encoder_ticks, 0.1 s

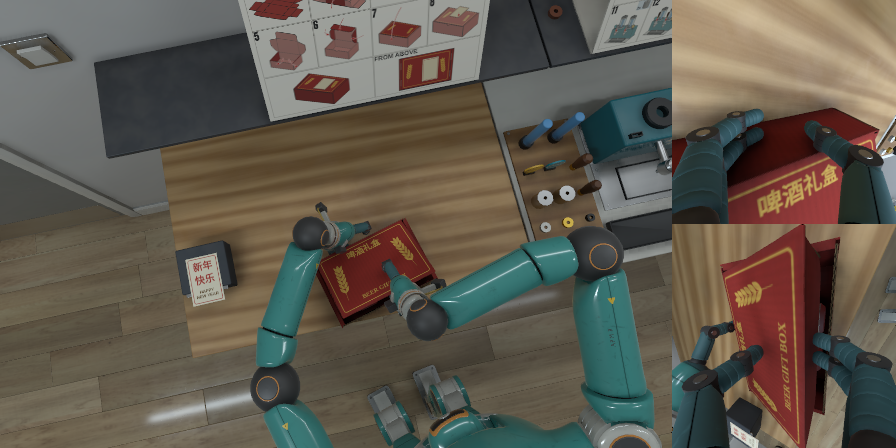R joints 118 46 -85 115 -103 81 96, 476 -22 137, 38 -1 -93, -93 -2 -38, 53, tips 0 -32 145, 12 39 146, -12 39 147. L joints 96 33 -63 56 -81 76 -51, 613 6 55, -6 -42 -91, 0 -91 42, 45, tips 0 32 146, 12 -30 147, -12 -31 146. Torso joints 425. Base. Camera 470 116 1193, 16 -7 -98, -41 -91 0
3393,2570,1081,3362,875,2973,3145,53,0,-32,145,12,39,146,-12,39,147,3140,2422,1328,2686,1125,2917,1466,45,0,32,146,12,-30,147,-12,-31,146,425,0,0,2048

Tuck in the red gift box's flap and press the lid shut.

3384,2566,1072,3384,847,2971,3171,53,0,-35,145,12,36,146,-12,38,147,3139,2422,1328,2692,1127,2916,1474,43,0,32,146,12,-30,147,-12,-26,146,425,0,0,2048
